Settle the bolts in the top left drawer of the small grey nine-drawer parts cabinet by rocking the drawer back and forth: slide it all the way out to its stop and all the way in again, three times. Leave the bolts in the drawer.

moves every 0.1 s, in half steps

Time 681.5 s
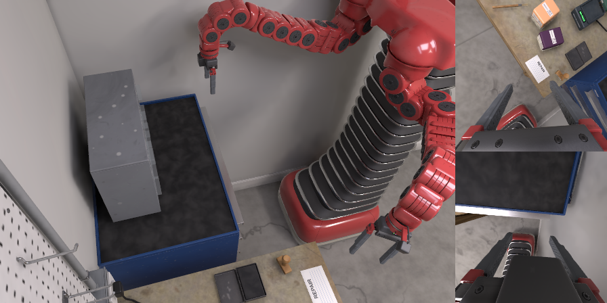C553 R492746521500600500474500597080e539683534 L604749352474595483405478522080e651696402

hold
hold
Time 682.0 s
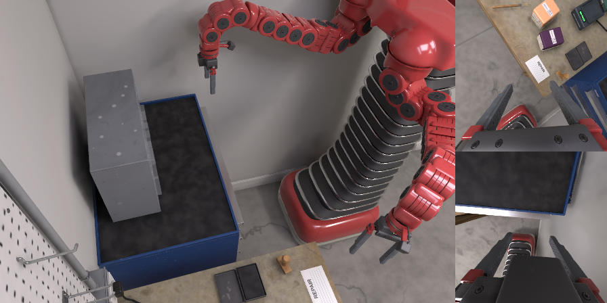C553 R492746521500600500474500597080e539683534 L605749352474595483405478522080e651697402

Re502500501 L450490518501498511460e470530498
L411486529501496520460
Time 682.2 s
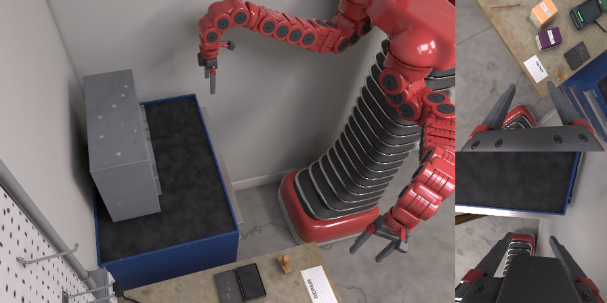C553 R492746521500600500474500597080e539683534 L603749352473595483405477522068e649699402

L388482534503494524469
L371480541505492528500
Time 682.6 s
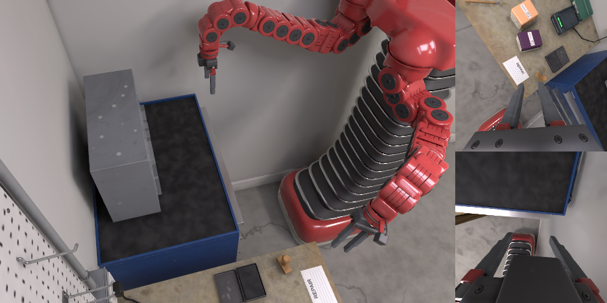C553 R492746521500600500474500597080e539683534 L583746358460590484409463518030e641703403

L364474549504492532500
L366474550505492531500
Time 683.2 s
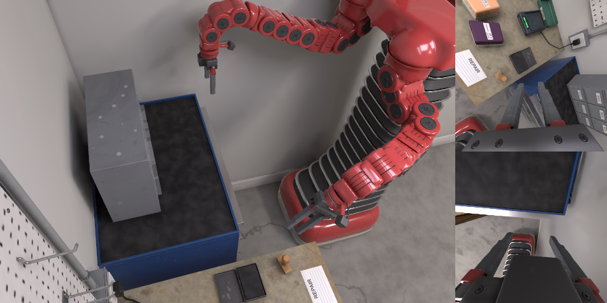C553 R492746521500600500474500597080e539683534 L551741370440578484420441511030e624711410

L372472558505490534500e379574559
L374474562502488534500e377568571
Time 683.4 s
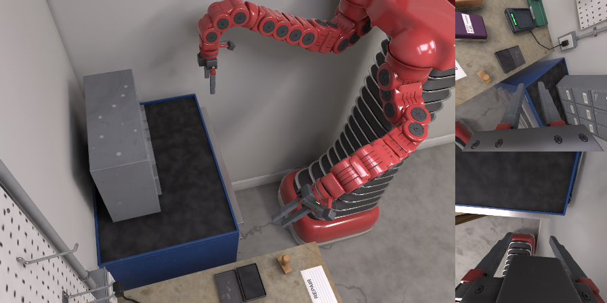C553 R492746521500600500474500597080e539683534 L543739373435574484424435509030e615717414

L377478565502488534500e385566577
L377478571501488533500e391558585
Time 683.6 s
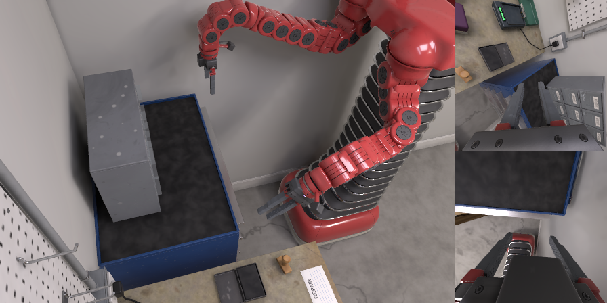C553 R492746521500600500474500597080e539683534 L533737377429568483430428506030e606722420

L378478569501486533500
L379474572498486533500
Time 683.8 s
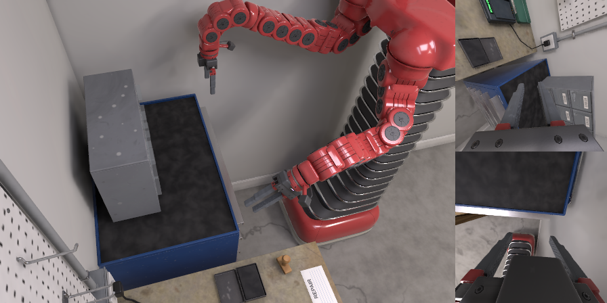C553 R492746521500600500474500597080e539683534 L521735384422560480438421502030e598726426

L381474572498486533500e416546594
L383474576497486534500
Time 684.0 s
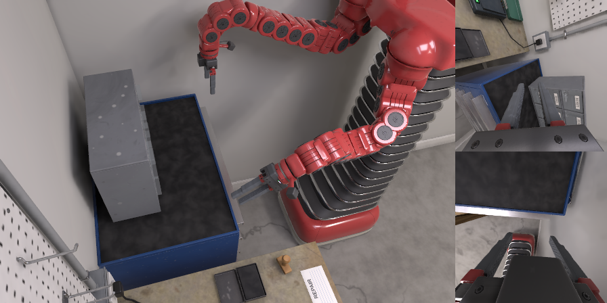C553 R492746521500600500474500597080e539683534 L513734388419555478443417501030e592729434

L383474576498486536500
L383474579498486536500
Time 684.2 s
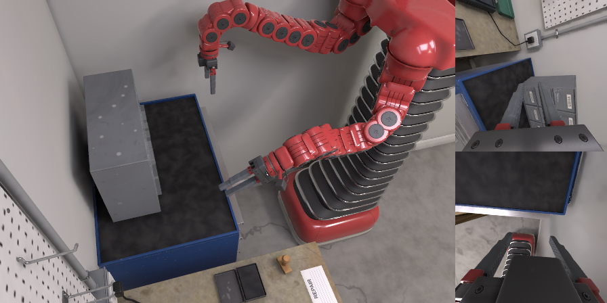C553 R492746521501600500474500597080e539684534 L502732395415545474453412498030e586733441

L386474578495486536500
L388472580495486536500
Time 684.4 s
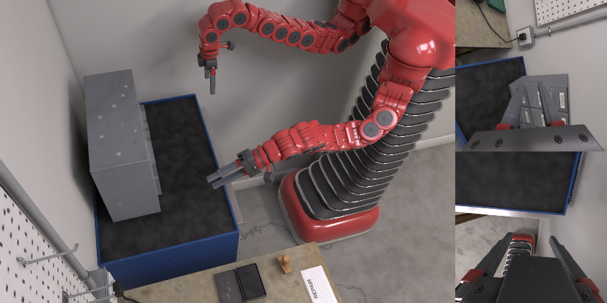C553 R492746521501600500474500597080e539684534 L493730401412538471462408497030e581735448

L388474583494486537500
L389474584494488537500
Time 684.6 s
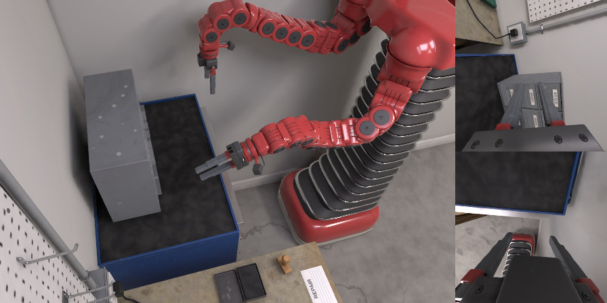C553 R492746521501600500474500597080e539684534 L486729406411531468468405497030e577738455

L389478584494488537500
L395476581494490537500
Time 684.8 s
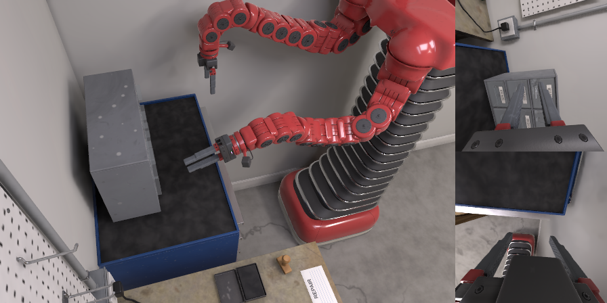C553 R492746521500600500474500597080e539684534 L477727412409522464477403497030e574740460

L399478579494492537500
L419476565494494532500
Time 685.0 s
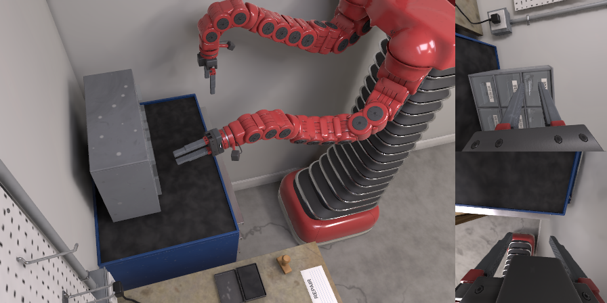C553 R492746521500600500474500597080e539684534 L466725420409511461489401498030e570742464

L440480551495498524500
L467482529
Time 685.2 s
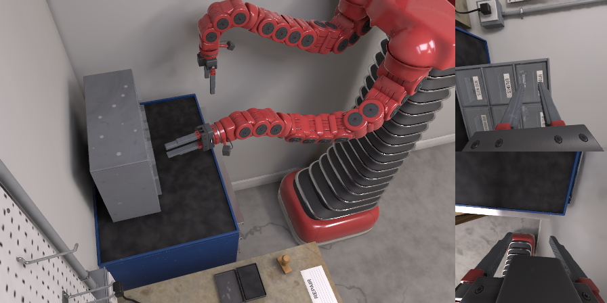C553 R492746521500600500474500597080e539684534 L461724424409505460495400499030e566743467

hold
hold
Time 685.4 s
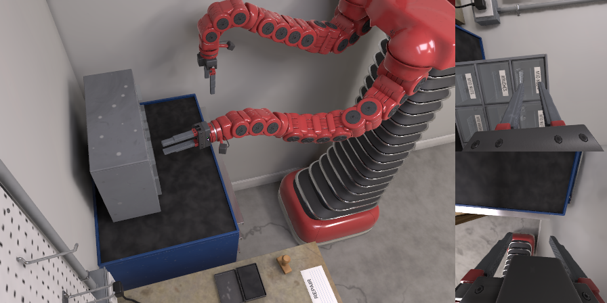C553 R492746521500600500474500597080e539684534 L459723426409501460499400500030e565744467

hold
hold
hold
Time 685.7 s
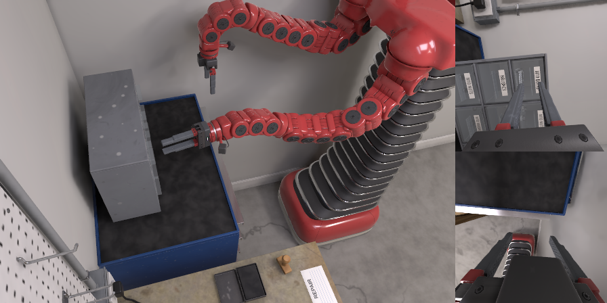C553 R492746521500600500474500597080e539684534 L458723426408500460500400500030e565744467

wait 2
L506496502
hold
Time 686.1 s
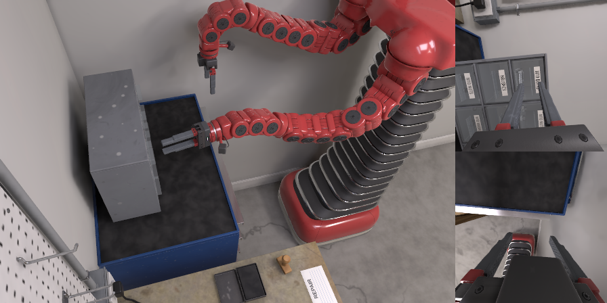C553 R492746521501600500474500597080e539684534 L458723426408500460500400500030e565744467

hold
L503498503
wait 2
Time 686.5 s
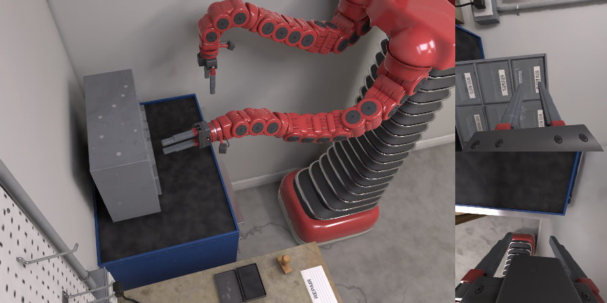C553 R492746521501600500474500597080e539684534 L459723427408500460500400500030e565744467

L483498498500498500488
L464498492
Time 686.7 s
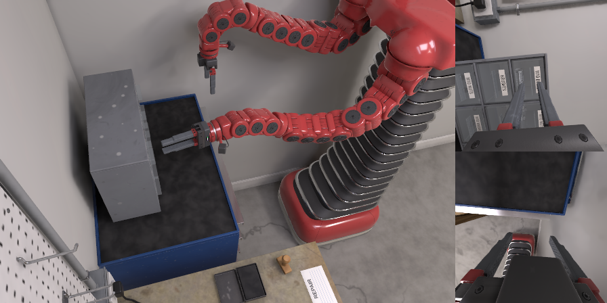C553 R492746521500600500474500597080e539684534 L457723427409500460500400500019e565744467

L448498486
L449494482
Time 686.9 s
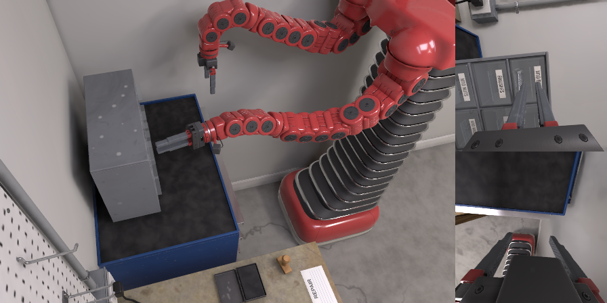C553 R492746521500600500474500597080e539684534 L454723426409500459500400500018e562741466

L459498486
L474492490
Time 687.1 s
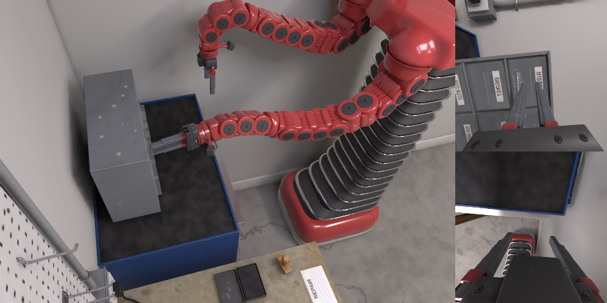C553 R492746521500600500474500597080e539684534 L450723424409500459500400500018e559738464

L487496494
L496494499
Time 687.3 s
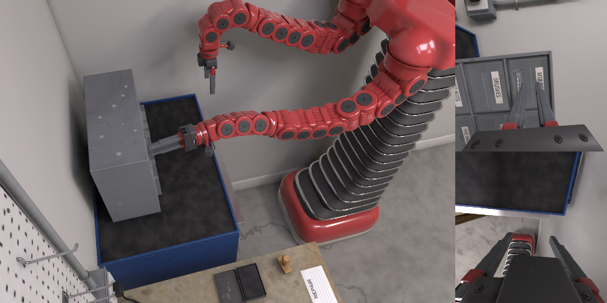C553 R492746521500600500474500597080e539684534 L448724423409500459500400500018e558737464

L500494500
L503496503500500500482
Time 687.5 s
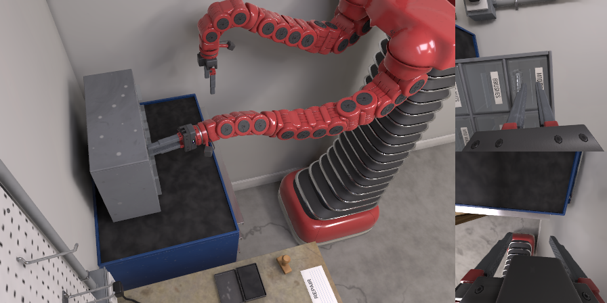C553 R492746521500600500474500597080e539684534 L448723423409500459500400500018e557736464

hold
hold
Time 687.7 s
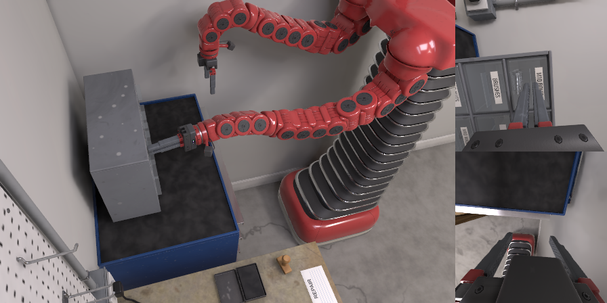C553 R492746521501600500474500597080e539684534 L448723424409500459500400500003e557736464

hold
hold
hold
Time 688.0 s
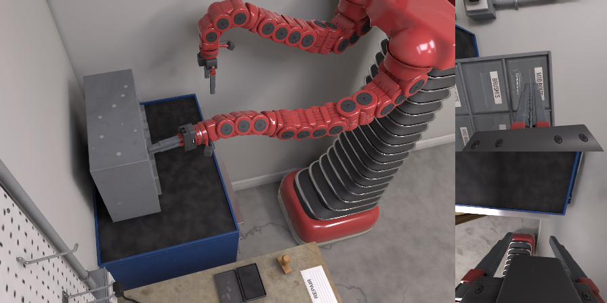C553 R492746521501600500474500597080e539684534 L448723424409500459500400500003e557736464

L516498506
L533498511
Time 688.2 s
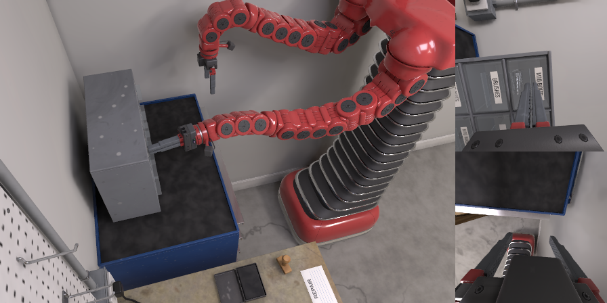C553 R492746521501600500474500597080e539684534 L448723424409500459500400500003e558736464

L559498520
L585498527
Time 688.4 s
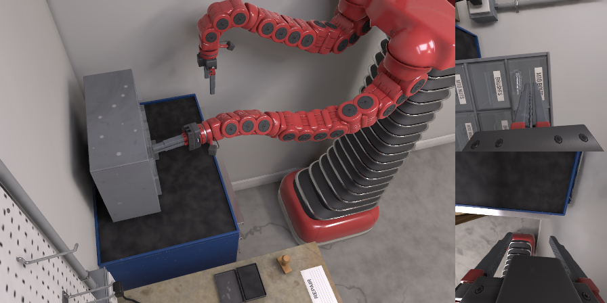C553 R492746521501600500474500597080e539684534 L453723425409500458500400500003e560739465

L604498533
L613498535
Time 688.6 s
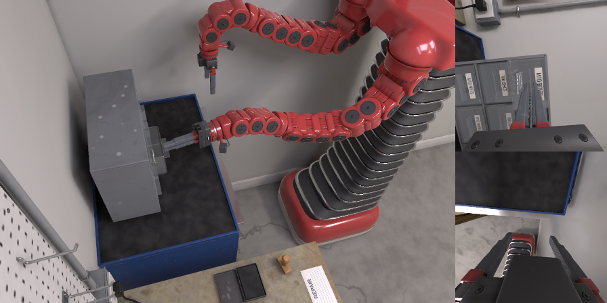C553 R492746521501600500474500597080e539684534 L459723426409500458500400500003e565744468

L604498533
L591498529
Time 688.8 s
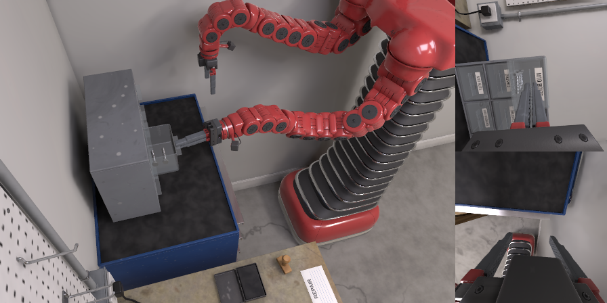C553 R492746521501600501474500597080e539684534 L469723429409500458500400500003e570748475

L568498522
L549498517
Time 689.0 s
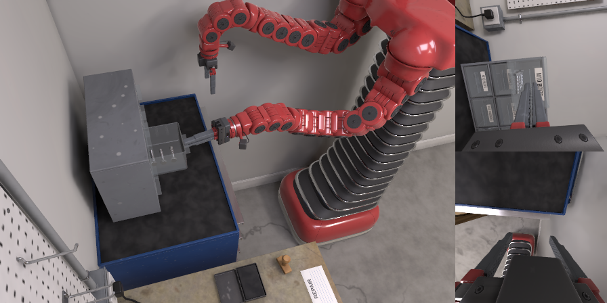C553 R492746521501600500474500597080e539684534 L475723431409500459500400500003e573750480

L532498512
L521498510
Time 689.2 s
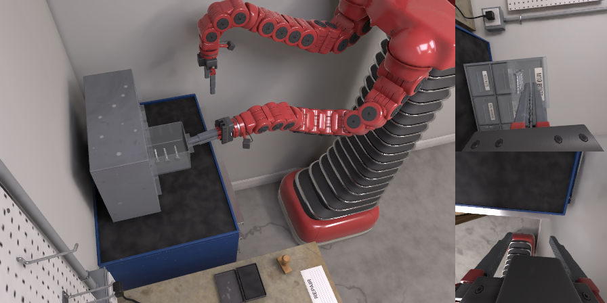C553 R492746521501600500474500597080e539684534 L477723431409500459500400500003e575750482

L515498508
hold
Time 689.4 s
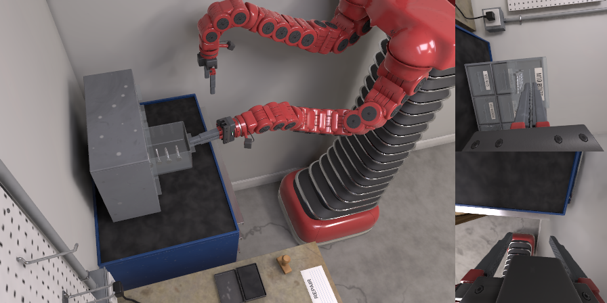C553 R492746521501600500474500597080e539684534 L478723431409500459500400500003e575750483

hold
L506498505
